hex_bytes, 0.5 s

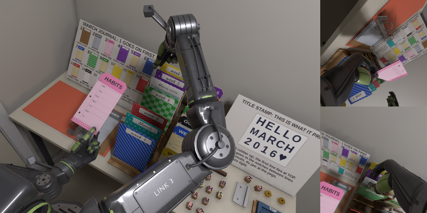R 83 468 568, -29 96 -2, 44 15 89, 16, tips 15 31 124, 24 62 125, 7 62 125, -10 40 66, -22 40 59. L -111 672 396, 42 -50 76, -24 -87 -43, 0, tips 15 -40 124, 24 -49 125, 7 -51 124, -10 -43 56, -22 -42 51. Base. Camera 824, 15 77 62, 98 -19 0

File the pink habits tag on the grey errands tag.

54DB969666228177DDD4D80080080080080080080080080080080080080B7F380C85363B759C098C26ADFFF800800800800800800800800800800800800800800800800800800
